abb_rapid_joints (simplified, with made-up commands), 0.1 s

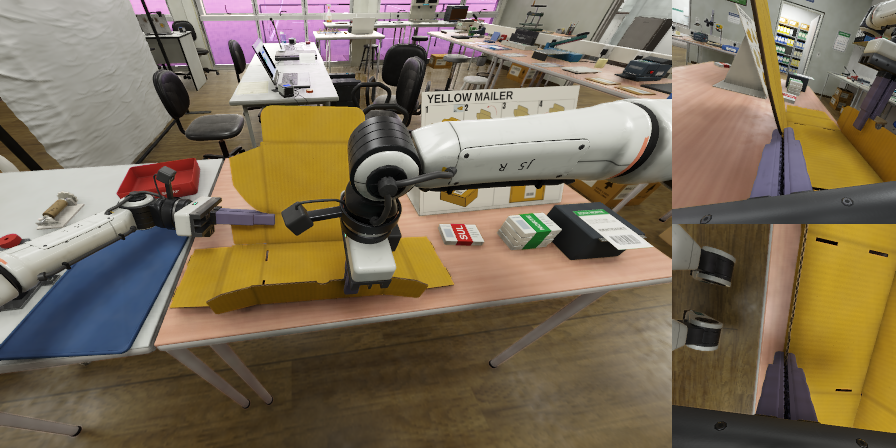R joints 101 23 -95 114 -86 81 -6, 382 -26 869, 10 6 -99, 99 11 10, 2. L joints 60 49 -74 66 -18 68 -78, 546 148 875, 8 -99 -14, -91 -13 39, 2. Torso joints 268. Base. Head 0 44. Camera 152 0 1240, 72 0 -70, 0 -100 0
T_ROB_R: MoveAbsJ [101.4,22.5,-95.3,113.6,-86.3,81.4,-5.6], v10, fine, tool0;
T_ROB_R: g_MoveTo 2.3;
T_ROB_L: MoveAbsJ [60.4,49.1,-73.9,65.9,-18.2,68.4,-78.5], v10, fine, tool0;
T_ROB_L: g_MoveTo 2.5;
Set_torso [267.6];
Set_base [0.0,0.0,0.0];
Set_head [0.1,44.1];

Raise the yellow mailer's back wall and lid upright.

T_ROB_R: MoveAbsJ [101.4,20.6,-96.4,114.3,-88.2,81.4,-1.0], v80, fine, tool0;
T_ROB_R: g_MoveTo 0.0;
T_ROB_L: MoveAbsJ [58.1,48.0,-71.4,64.6,-19.1,70.4,-88.8], v100, fine, tool0;
T_ROB_L: g_MoveTo 0.0;
